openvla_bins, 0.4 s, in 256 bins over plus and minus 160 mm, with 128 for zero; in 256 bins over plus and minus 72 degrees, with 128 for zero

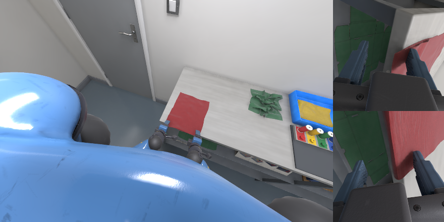R 196 175 765, 26 -26 93, 26 -91 -33, 73. L 0 107 801, 27 -27 92, 25 -91 -34, 61. Base. Camera 1564, 0 -47 -88

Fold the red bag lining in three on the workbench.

130 114 112 127 128 128 53 130 113 112 128 128 128 52 128 128 128
